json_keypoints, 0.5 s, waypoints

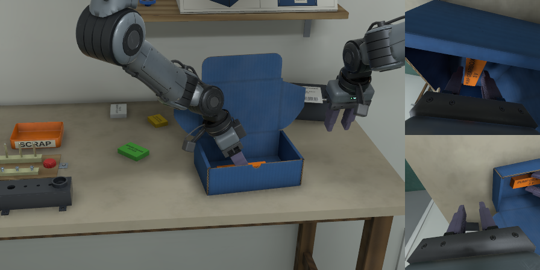R 137 -201 151, 34 0 -94, -2 100 0, 32. L 172 16 37, 1 -47 -88, 100 2 0, 43. Base. Camera -969 351 746, 87 -18 -47, -19 -98 2
{"right": {"points": [96.1, -201.5, 264.1, 137.8, -227.1, 151.5, 136.7, -174.9, 151.3]}, "left": {"points": [170.7, 72.6, 142.4, 203.6, 16.8, 36.6, 140.8, 15.4, 36.5]}, "base": [0.0, 0.0, 0.000]}

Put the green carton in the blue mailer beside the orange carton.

{"right": {"points": [96.0, -200.2, 263.4, 137.7, -225.8, 150.8, 136.6, -173.6, 150.6]}, "left": {"points": [157.5, 112.9, 227.9, 213.7, 68.0, 119.0, 111.7, 55.5, 120.0]}, "base": [-0.1, 0.1, 0.000]}
